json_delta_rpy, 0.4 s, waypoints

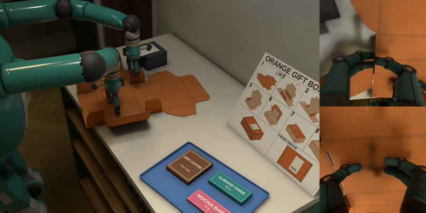R 457 -20 3, -1 1 -100, 0 100 1, 48, tips 0 -33 130, 12 32 131, -12 32 131. L 583 123 48, 0 0 -100, 0 -100 0, 0, tips 0 11 129, 12 -4 130, -12 -4 130. Base. Camera 239 -1287 947, 25 76 -60, 95 -32 -1

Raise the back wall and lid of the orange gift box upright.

{"right": {"position": {"x": -0.5, "y": -0.3, "z": -7.0}, "rotation": {"roll": -0.2, "pitch": 0.3, "yaw": 0.0}, "grip": 0.39, "thumb": {"thumb_x": 0.0, "thumb_y": 0.5, "thumb_z": 1.6}, "index": {"index_x": 0.0, "index_y": 1.2, "index_z": 1.6}, "middle": {"middle_x": 0.0, "middle_y": 1.8, "middle_z": 1.7}}, "left": {"position": {"x": -13.5, "y": -1.4, "z": 7.4}, "rotation": {"roll": 0.1, "pitch": -11.4, "yaw": -0.5}, "thumb": {"thumb_x": 0.0, "thumb_y": -7.4, "thumb_z": -5.1}, "index": {"index_x": 0.0, "index_y": 5.9, "index_z": -4.2}, "middle": {"middle_x": 0.0, "middle_y": 6.7, "middle_z": -4.1}}}
